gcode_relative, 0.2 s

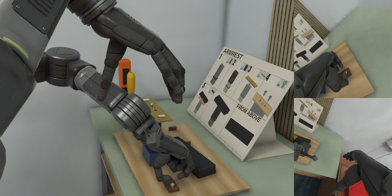R 555 -63 1061, 0 0 -100, 100 0 0, 96, tips 15 -12 123, 21 106 124, 4 106 125, -13 107 122, -28 104 102. L 655 150 748, 0 0 -100, -97 -23 0, 8, tips 18 -31 106, 18 -63 108, 6 -44 74, -10 -41 66, -21 -39 59. Camera 527 -570 1236, 8 94 -34, 100 -8 0

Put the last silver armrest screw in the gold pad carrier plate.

T1 G91 G1 X0.3 Y-0.3 Z-0.2
T2 G91 G1 X-0.1 Y0.7 Z-11.7 A0.0 B0.0 C0.0 S8.2
